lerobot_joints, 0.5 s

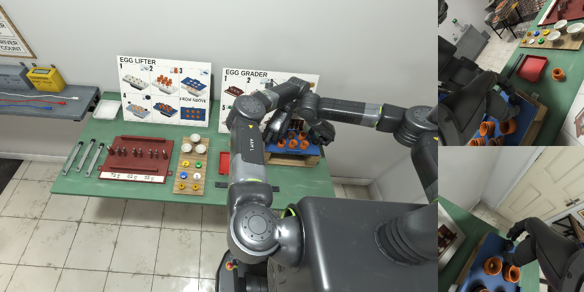R joints 91 11 -104 79 82 -112 161, 477 -104 124, 0 0 -100, -7 -100 0, 32, tips 15 23 124, 23 70 126, 6 71 125, -10 40 66, -22 39 60. L joints 89 5 -103 53 108 -115 -162, 477 96 125, -1 1 -100, 86 -51 -1, 32, tips 15 -23 124, 24 -70 125, 6 -70 125, -10 -40 66, -22 -39 59. Torso joints 358. Base. Camera -103 303 842, 58 0 -81, 6 -100 4
{"right_j1.pos": 91.0, "right_j2.pos": 10.5, "right_j3.pos": -103.7, "right_j4.pos": 79.1, "right_j5.pos": 81.6, "right_j6.pos": -112.0, "right_j7.pos": 161.2, "right_grip.pos": 33, "right_thumb_x.pos": 15.0, "right_thumb_y.pos": 23.4, "right_thumb_z.pos": 124.4, "right_index_x.pos": 23.3, "right_index_y.pos": 70.4, "right_index_z.pos": 125.6, "right_middle_x.pos": 6.5, "right_middle_y.pos": 70.5, "right_middle_z.pos": 125.3, "right_ring_x.pos": -10.1, "right_ring_y.pos": 40.2, "right_ring_z.pos": 66.0, "right_little_x.pos": -21.6, "right_little_y.pos": 39.2, "right_little_z.pos": 59.6, "left_j1.pos": 88.9, "left_j2.pos": 5.1, "left_j3.pos": -102.9, "left_j4.pos": 52.5, "left_j5.pos": 107.5, "left_j6.pos": -114.6, "left_j7.pos": -162.3, "left_grip.pos": 33, "left_thumb_x.pos": 14.9, "left_thumb_y.pos": -23.2, "left_thumb_z.pos": 124.2, "left_index_x.pos": 24.1, "left_index_y.pos": -69.7, "left_index_z.pos": 125.3, "left_middle_x.pos": 6.3, "left_middle_y.pos": -69.9, "left_middle_z.pos": 124.9, "left_ring_x.pos": -9.9, "left_ring_y.pos": -40.2, "left_ring_z.pos": 66.0, "left_little_x.pos": -21.6, "left_little_y.pos": -38.7, "left_little_z.pos": 59.2, "t1.pos": 358.5, "forward.pos": 0.0, "left.pos": 0.0, "turn_left.pos": 0.0}

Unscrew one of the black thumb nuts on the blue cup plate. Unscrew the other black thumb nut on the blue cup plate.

{"right_j1.pos": 92.8, "right_j2.pos": 10.7, "right_j3.pos": -106.4, "right_j4.pos": 80.3, "right_j5.pos": 83.4, "right_j6.pos": -109.3, "right_j7.pos": 160.9, "right_grip.pos": 22, "right_thumb_x.pos": 15.0, "right_thumb_y.pos": 28.4, "right_thumb_z.pos": 124.4, "right_index_x.pos": 23.3, "right_index_y.pos": 64.4, "right_index_z.pos": 125.6, "right_middle_x.pos": 6.5, "right_middle_y.pos": 65.5, "right_middle_z.pos": 125.3, "right_ring_x.pos": -10.5, "right_ring_y.pos": 40.3, "right_ring_z.pos": 65.2, "right_little_x.pos": -21.4, "right_little_y.pos": 39.2, "right_little_z.pos": 59.7, "left_j1.pos": 88.7, "left_j2.pos": 5.7, "left_j3.pos": -102.5, "left_j4.pos": 53.2, "left_j5.pos": 107.8, "left_j6.pos": -114.0, "left_j7.pos": -160.5, "left_grip.pos": 23, "left_thumb_x.pos": 14.9, "left_thumb_y.pos": -28.2, "left_thumb_z.pos": 124.2, "left_index_x.pos": 24.1, "left_index_y.pos": -64.7, "left_index_z.pos": 125.3, "left_middle_x.pos": 6.3, "left_middle_y.pos": -65.9, "left_middle_z.pos": 124.9, "left_ring_x.pos": -10.0, "left_ring_y.pos": -40.2, "left_ring_z.pos": 65.6, "left_little_x.pos": -21.4, "left_little_y.pos": -38.5, "left_little_z.pos": 59.4, "t1.pos": 358.7, "forward.pos": 0.0, "left.pos": 0.0, "turn_left.pos": 0.0}
